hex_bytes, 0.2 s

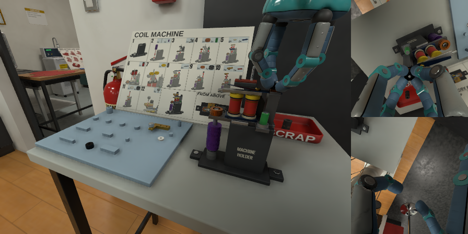R 345 -30 121, 0 100 0, 75 -1 -67, 30, tips 0 -21 111, 94 0 111, 0 22 111, -93 0 111. L 147 47 230, -4 100 6, -100 -4 1, 10, tips 0 12 122, 12 0 122, 0 -12 122, -12 0 122. Base. Head 22 24. Camera 215, 0 41 91, 100 0 0

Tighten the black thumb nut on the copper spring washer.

800800800800800800C388008008008008008008008008008008008007FF8017F57FD8077CBED580085B82788D800840800773840766800841800800800800800
